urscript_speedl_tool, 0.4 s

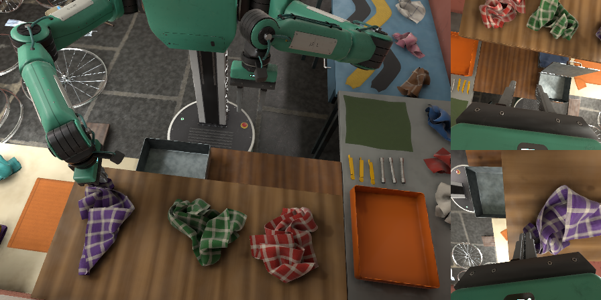R -353 814 346, 1 100 0, 7 0 -100, 1. L 58 689 491, -6 93 -37, -99 -1 14, 44. Base. Camera 1277, -1 88 47, 100 1 0

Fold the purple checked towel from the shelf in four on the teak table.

speedl(in_tool([0.000, -0.002, -0.015, -0.05, -0.01, 0.02]), a=5) # right
rq_move(254) # right
speedl(in_tool([0.000, 0.000, 0.000, 0.00, 0.00, 0.00]), a=5) # left
rq_move(154) # left
set_base([0.000, 0.000, 0.000])
